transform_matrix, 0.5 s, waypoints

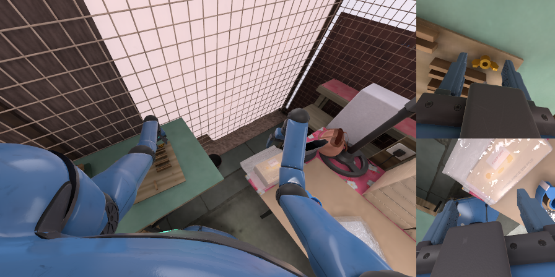R 617 -234 202, 0 0 -100, 0 -100 0, 94. L 581 460 31, 0 0 -100, 79 -62 0, 56. Base. Camera 101 18 879, 57 14 -81, 24 -97 0
right matrix: 1.000 0.000 0.000 0.617 0.000 -1.000 0.000 -0.234 0.000 0.000 -1.000 0.202; gripper: 0.094
left matrix: 0.617 0.787 -0.005 0.581 0.787 -0.617 -0.004 0.460 -0.006 -0.001 -1.000 0.031; gripper: 0.056
base: 0.000 0.000 0.000

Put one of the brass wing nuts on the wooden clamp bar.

left matrix: 0.617 0.787 -0.004 0.581 0.787 -0.617 -0.004 0.460 -0.006 -0.001 -1.000 0.031; gripper: 0.002
